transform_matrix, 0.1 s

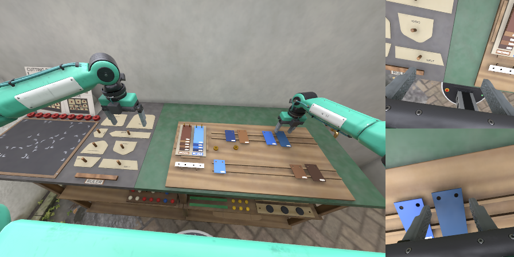R 705 -467 872, 0 0 -100, 0 -100 0, 64. L 509 285 1073, 0 0 -100, 0 -100 0, 110. Base. Camera 136 6 1449, 69 5 -72, 7 -100 0
right matrix: 1.000 0.004 0.004 0.705 0.004 -1.000 -0.004 -0.467 0.004 0.004 -1.000 0.872; gripper: 0.064
left matrix: 1.000 0.000 -0.002 0.509 0.000 -1.000 0.000 0.285 -0.002 0.000 -1.000 1.073; gripper: 0.110
base: 0.000 0.000 0.000

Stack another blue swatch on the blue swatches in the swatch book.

right matrix: 1.000 0.004 -0.006 0.705 0.004 -1.000 -0.004 -0.467 -0.006 0.004 -1.000 0.871
